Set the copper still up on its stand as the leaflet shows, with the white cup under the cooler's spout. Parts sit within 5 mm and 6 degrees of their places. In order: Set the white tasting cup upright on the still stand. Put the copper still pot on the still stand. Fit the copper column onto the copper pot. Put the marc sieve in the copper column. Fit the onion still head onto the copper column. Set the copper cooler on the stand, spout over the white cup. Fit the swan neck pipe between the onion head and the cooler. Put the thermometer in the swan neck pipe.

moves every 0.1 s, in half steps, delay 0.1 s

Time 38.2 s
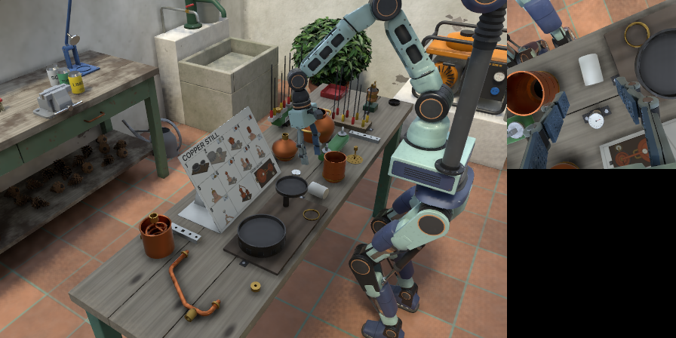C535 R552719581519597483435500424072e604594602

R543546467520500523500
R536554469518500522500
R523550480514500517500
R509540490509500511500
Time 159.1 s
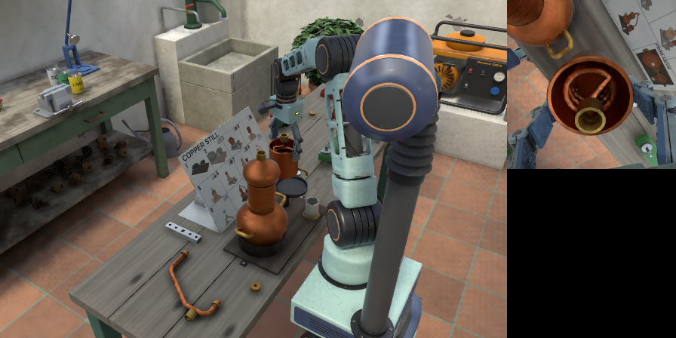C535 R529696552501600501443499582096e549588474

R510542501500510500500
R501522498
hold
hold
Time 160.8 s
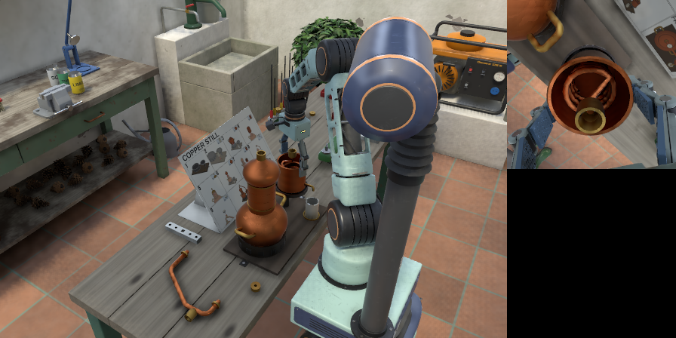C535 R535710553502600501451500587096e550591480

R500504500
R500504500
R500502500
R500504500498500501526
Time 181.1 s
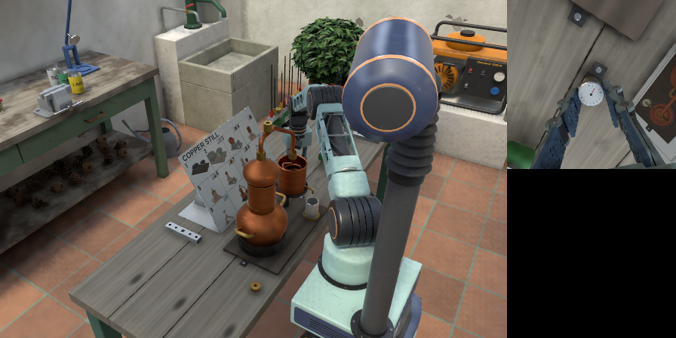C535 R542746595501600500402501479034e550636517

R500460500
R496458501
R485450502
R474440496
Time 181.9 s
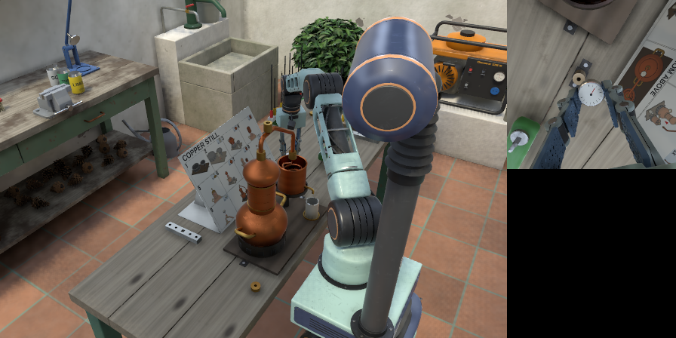C535 R534722593502600500402502479034e546622511

R459414455
R458414450
R459414448
R461414447
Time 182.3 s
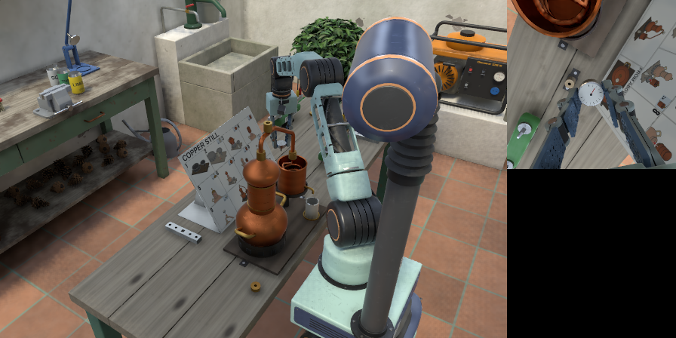C535 R525703583501600501402502479034e543609500

R468416445
R471416443e505454447
R474414440499498498500e506456445
R478416439e504460445
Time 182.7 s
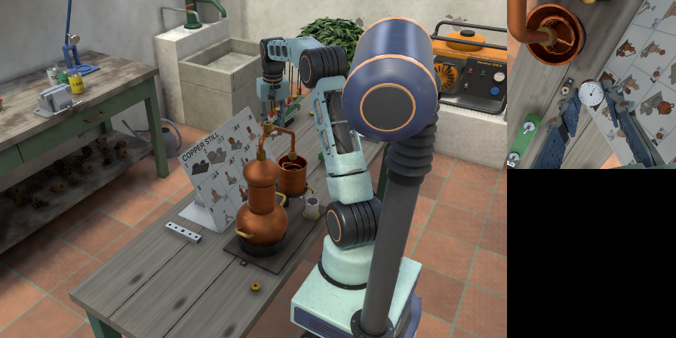C535 R517684571501600501402501479034e542598488

R481416436e507462442
R484418435e509466442
R488418434e509470442
R493418433
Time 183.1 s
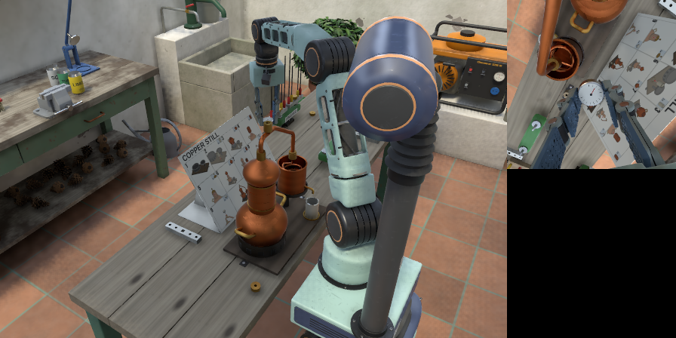C535 R513666557502600501402502479034e543589475

R496418430
R498420429500500500500
R500424429
R498426429499500498500
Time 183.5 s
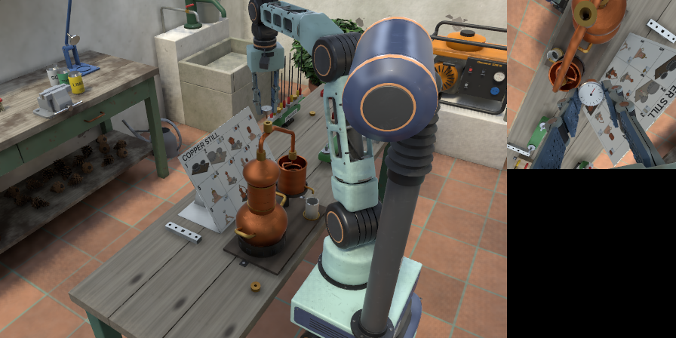C535 R511648542502600501402502479034e547583461

R499432427
R500444431
R502472444
R501500463
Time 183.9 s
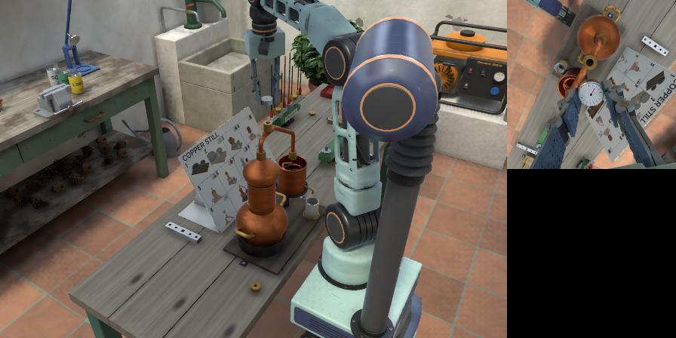C535 R511633526503600501402503479034e550579449

R499522481
R500530494
R500522500
hold
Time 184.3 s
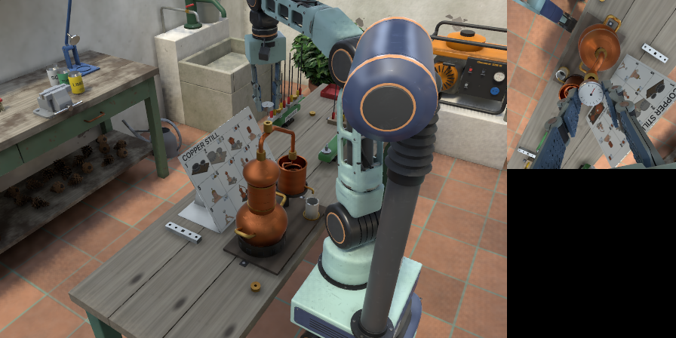C535 R511636520503600500402503479034e552578444

hold
hold
R500502500
R499506498
R499510496
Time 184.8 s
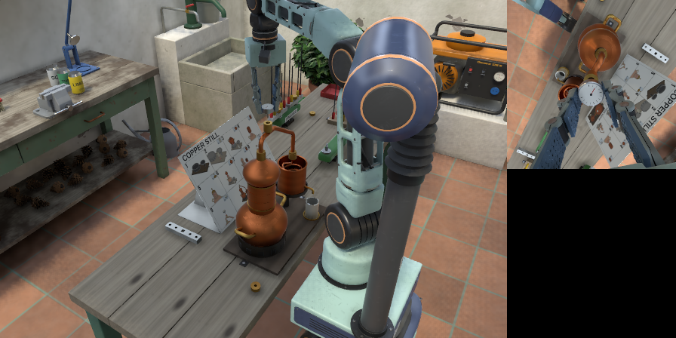C535 R511637520503600500402503479034e552578444

R501512496502500501500
R501510496
R501510498
R500512500
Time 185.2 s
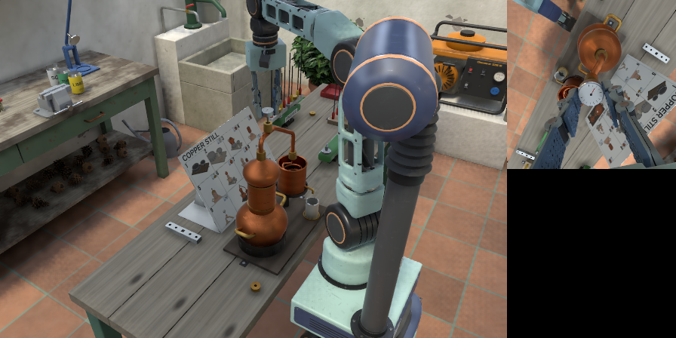C535 R511639520502600501402502479034e553578442

R500512500
R500510500
R500510500
R500512500
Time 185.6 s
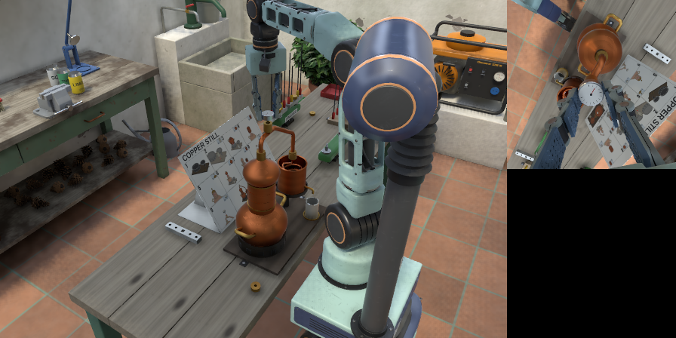C535 R511642520502600501402502479034e553578442

R500512500
R500510500
R500508500
R500508500
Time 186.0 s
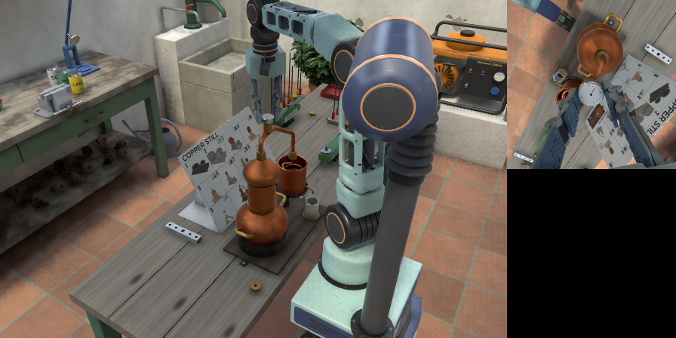C535 R511644520502600501402502479034e553578442

R500506500
R500504500500500500522
hold
R500502500
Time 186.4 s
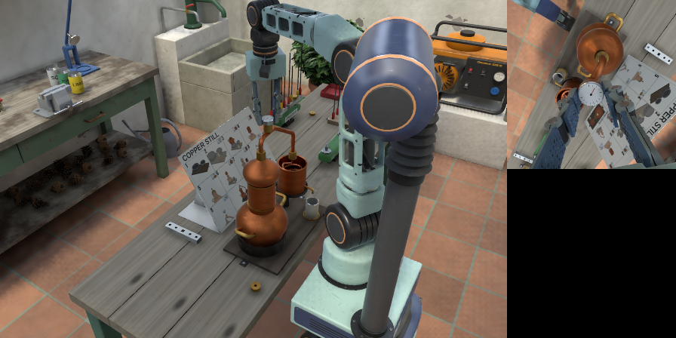C535 R511645520502600501402502479036e553578442

hold
hold
hold
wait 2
R500478500
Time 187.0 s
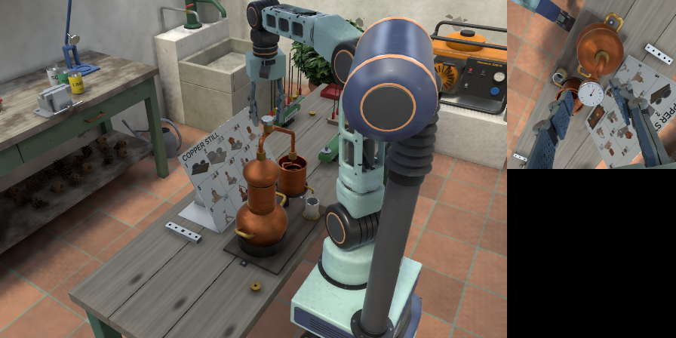C535 R511646520502600501402502479056e553578442

R500454500500500500540
R498430499500500500540
R498418499500500500540
R500426500500500500540
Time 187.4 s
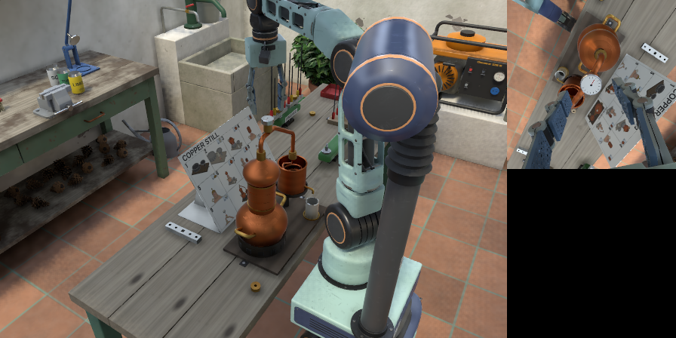C535 R511634520502600501402502479070e552578443

R500444500500500500540
R500472500498500499540
R500492500498500499534
hold
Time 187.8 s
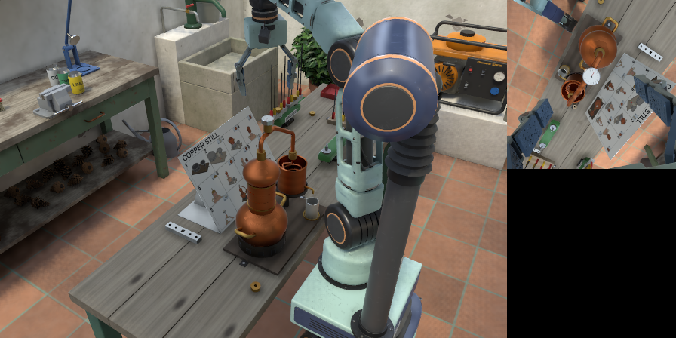C535 R511624519502600501402502479125e551579445

hold
hold
hold
hold
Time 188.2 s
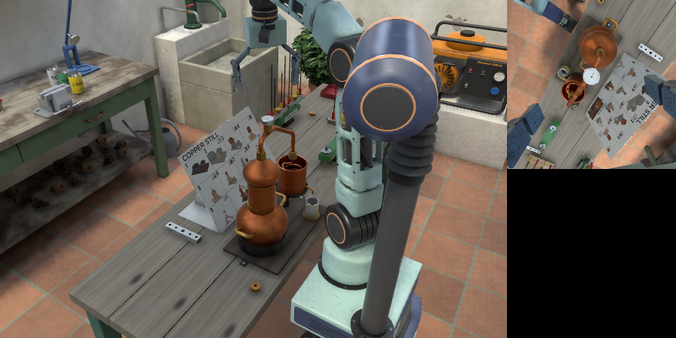C535 R511624519502600501402502479138e551579445

hold
hold
hold
hold
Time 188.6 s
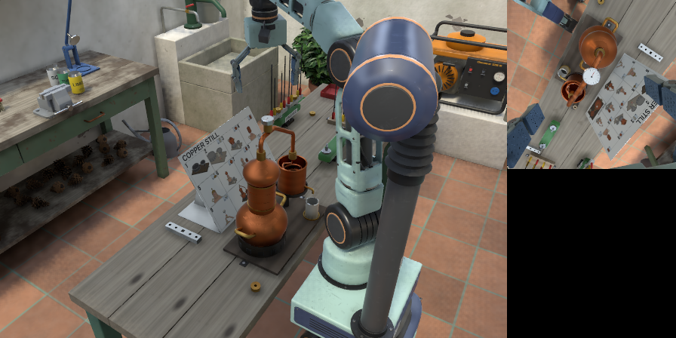C535 R511624519502600501402502479138e551579445

done
